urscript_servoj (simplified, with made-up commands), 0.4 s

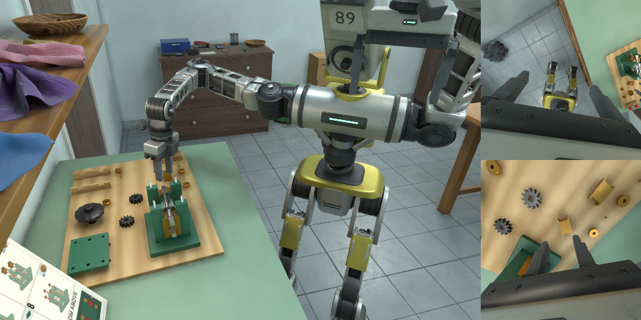R joints 68 107 -70 118 -87 84 -79, 279 -480 927, 4 -3 -100, -100 -1 -4, 43. L joints 160 4 -139 56 -17 110 -148, 392 94 1305, 0 0 -100, 0 -100 0, 110. Torso joints 367. Base. Camera 969 80 1486, -78 -35 -51, -40 91 0
right: servoj([1.1800, 1.8755, -1.2153, 2.0601, -1.5178, 1.4724, -1.3787])
right: rq_move(156)
left: servoj([2.7926, 0.0690, -2.4313, 0.9717, -0.2942, 1.9268, -2.5806])
left: rq_move(0)
set_torso([0.367])
set_base([0.000, 0.000, 0.0000])

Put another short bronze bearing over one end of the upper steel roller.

right: servoj([1.1319, 1.8839, -1.2969, 2.0263, -1.5183, 1.3839, -1.5215])
set_base([0.000, 0.000, -0.0003])
